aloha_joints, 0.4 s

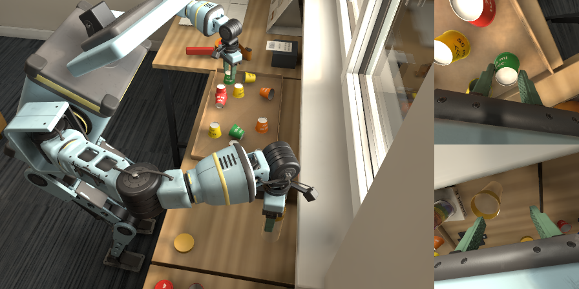R joints 132 32 -92 56 96 -97 24, 658 -301 173, -1 1 -100, 0 -100 -1, 78. L joints 119 81 -94 110 87 -84 -109, 438 455 45, 0 0 -100, -67 75 0, 42. Torso joints 338. Base. Camera 614 -846 1002, -12 67 -73, 98 17 0
[2.085, 1.417, -1.639, 1.920, 1.527, -1.471, -1.907, 0.38, 2.298, 0.555, -1.609, 0.980, 1.673, -1.697, 0.425, 0.71, 0.338, 0.000, 0.000, 0.000]

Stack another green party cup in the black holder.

[2.085, 1.413, -1.638, 1.912, 1.533, -1.478, -1.910, 0.35, 2.298, 0.556, -1.609, 0.980, 1.673, -1.697, 0.425, 0.71, 0.338, 0.000, 0.000, 0.000]
